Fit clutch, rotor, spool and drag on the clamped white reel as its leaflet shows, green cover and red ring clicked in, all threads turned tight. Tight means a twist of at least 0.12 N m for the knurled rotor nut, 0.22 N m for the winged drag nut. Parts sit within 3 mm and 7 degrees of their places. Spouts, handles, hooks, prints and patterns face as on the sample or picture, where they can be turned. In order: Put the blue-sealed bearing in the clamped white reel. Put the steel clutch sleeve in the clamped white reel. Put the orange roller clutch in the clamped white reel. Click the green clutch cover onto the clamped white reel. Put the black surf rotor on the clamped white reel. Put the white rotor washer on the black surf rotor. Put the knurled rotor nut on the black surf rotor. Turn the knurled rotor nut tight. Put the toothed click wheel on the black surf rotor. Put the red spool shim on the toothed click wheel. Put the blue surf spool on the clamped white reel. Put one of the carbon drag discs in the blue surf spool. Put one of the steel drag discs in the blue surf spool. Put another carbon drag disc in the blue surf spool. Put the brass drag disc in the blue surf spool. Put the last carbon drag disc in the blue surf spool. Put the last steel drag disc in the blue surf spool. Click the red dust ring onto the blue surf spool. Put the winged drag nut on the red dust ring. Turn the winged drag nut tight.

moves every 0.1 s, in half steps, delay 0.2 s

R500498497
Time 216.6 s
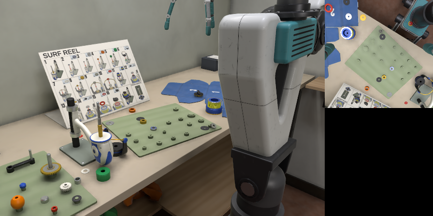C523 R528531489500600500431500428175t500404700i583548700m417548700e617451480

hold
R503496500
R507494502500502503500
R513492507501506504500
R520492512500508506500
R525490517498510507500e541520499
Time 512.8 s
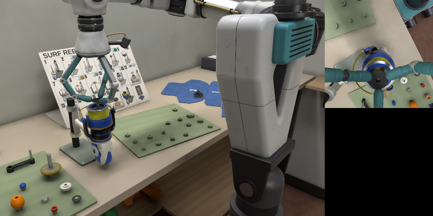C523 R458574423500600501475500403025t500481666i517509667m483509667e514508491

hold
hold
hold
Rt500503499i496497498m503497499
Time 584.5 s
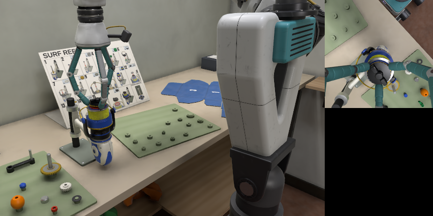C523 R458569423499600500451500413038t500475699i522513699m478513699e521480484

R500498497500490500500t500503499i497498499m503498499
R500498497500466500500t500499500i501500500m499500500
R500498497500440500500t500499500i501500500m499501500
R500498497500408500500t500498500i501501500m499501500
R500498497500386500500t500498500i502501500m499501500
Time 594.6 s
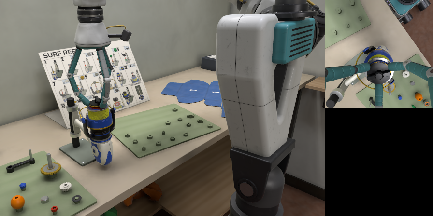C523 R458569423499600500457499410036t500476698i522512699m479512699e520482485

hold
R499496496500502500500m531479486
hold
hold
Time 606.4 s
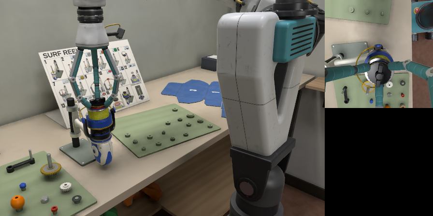C523 R458570423500600499518499402036t500476698i522512699m479513699e519489488

R501498496501564501500i465483485
R500496497500544500500
hold
Ri463485485m531477486
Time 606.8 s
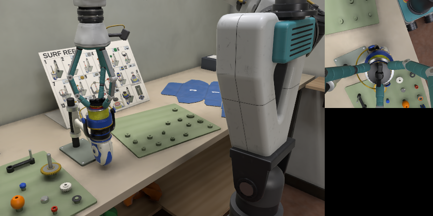C523 R458570423499600500483500402037t500476698i523511699m480514699e520485486

hold
hold
R501498496500518500500
R501498496500534500500i463486485m530476486
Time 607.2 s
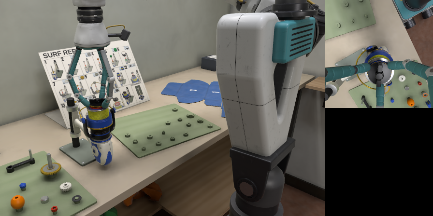C523 R458570423500600500477500403037t500476698i523511699m480514699e520484486

R501496496501544501500
R500496494501540501500
R500496494500528500500i462487485
Ri461489485m528474486
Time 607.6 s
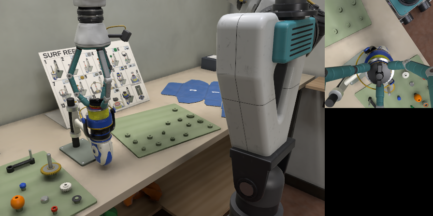C523 R458570423499600500461500408037t500476698i523510699m480515699e520483486

Ri460491485m527472486
hold
Ri460492485m527471485
hold
R499498496500500500500t500513496i480495494m515486494
R499498496500496500500t500499500i500499500m501500500
R499498496500480500500i501501500m499500500
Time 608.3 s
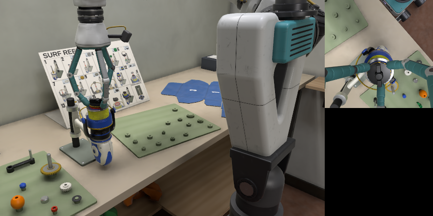C523 R458570423499600500453499412037t500475698i523509699m480516699e520482485

R500498497500456500500t500499500i501502500m499501500
R500498497500426500500t500499500i501502500m498501500
R500498497501400501500t500499500i502501500
R499498499501382501500t500498500i502501500m498501500
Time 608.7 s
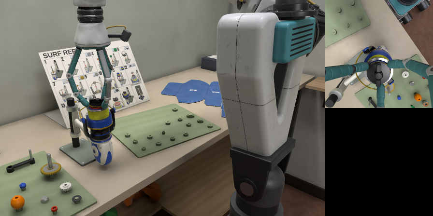C523 R458570423500600499467499406042t500472698i525510699m479517699e520483486

R500500497503374500500t500499500
R500498497501372499500i501501500m498501500
R500498497501372499500i501503500m497499500
R500498497500372500500t500499501i500504500
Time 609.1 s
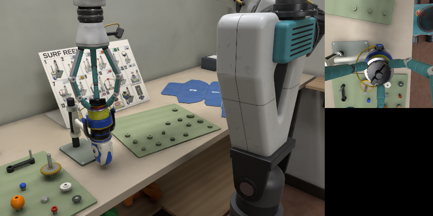C523 R458570423500600499533500406046t500471698i527511699m477518699e519488488

R500498497500372500500t500498501m498498500
R500500497500394500500i500502500m498499500
R500500497500434500500
hold
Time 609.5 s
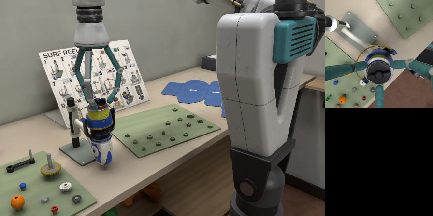C523 R458569423500600499588499453049t500469699i527515699m474516699e518494489

hold
hold
hold
R500498497501502501500t500502500i498499500m502499500
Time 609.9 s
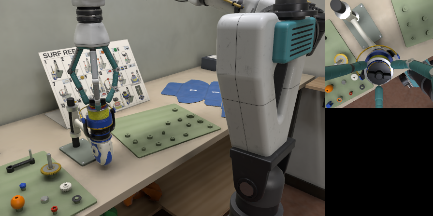C523 R458570423500600499596499471050t500469699i528515699m473516699e517496489

R500498497501506501500t500505500i496498500m504497500
R500498497500512500500
R500498497500524500500t500504500i496498500m504497500
R500498497500550500500t500504500i496498500m504498500e506486500
R500498497500570500500t500501500i499500500m501499500
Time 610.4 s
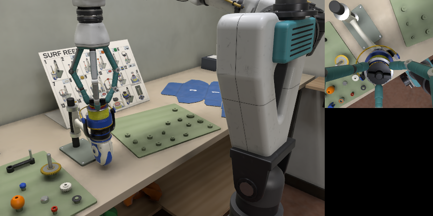C523 R458570423500600499594500467042t500473699i524514699m476514699e517496489

R501498496500566500500t500505499i493498498m506495498
R501498496500546500500t500509497i486496496m511491496
Rt500507498i489496497m509493497
Rt500508498i488496497
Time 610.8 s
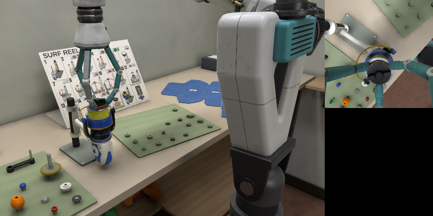C523 R458570423500600499578500437039t500474699i524512699m478514699e518493489

Rt500509498i486496497m510491497
Rt500510497i485496496m511490496
hold
Rm510489496
R500498497500502500500t500517495i476492493m519484493
R500498497500506500500t500526492i465486487m529478487
R500498497500522500500t500526491i464485486m530478486
R501498496500548500500m530477486
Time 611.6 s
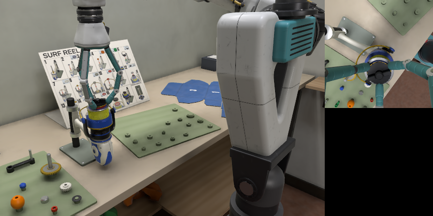C523 R458570423500600499574500433037t500475699i523511699m479513699e518493489

R501498496500566500500i464486486
R503498497500570500500i462488485m527474486
R503498497501556499500i460492486m523471487
Ri457496485m520468487
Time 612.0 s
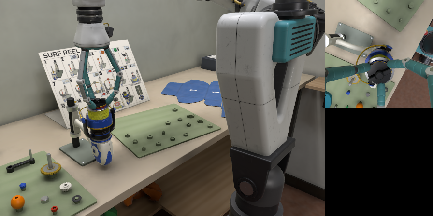C523 R458570423499600499559500419037t500476698i525508699m483516698e518491488

R501496496500516500500i460499486m521464486
R499496496i460502487m521462486
Ri460503487m520461485
Rt501526491i460504487m520459485
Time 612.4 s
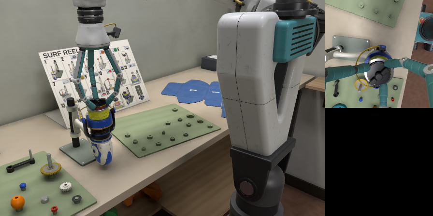C523 R458570423500600500539500408036t500476698i524504698m484519698e519490488

Rt501520494i470498491m520471489
Rt500507498i490500498m506490498
Rt500499500i500501500m499500500
Rt500499500i501502500m498500500
Rt500499500m497500500
